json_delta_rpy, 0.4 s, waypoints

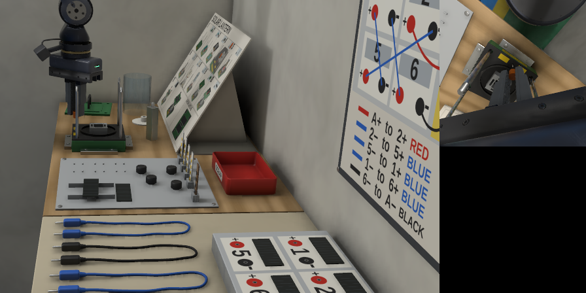R 390 24 880, 0 0 -100, -80 60 0, 12. Base. Camera 425 -1413 1283, 19 93 -31, 98 -18 7

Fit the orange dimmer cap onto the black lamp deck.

{"arm": {"position": {"x": -0.3, "y": 0.5, "z": -14.5}, "rotation": {"roll": -0.1, "pitch": 0.0, "yaw": 0.0}, "grip": 0.00}}
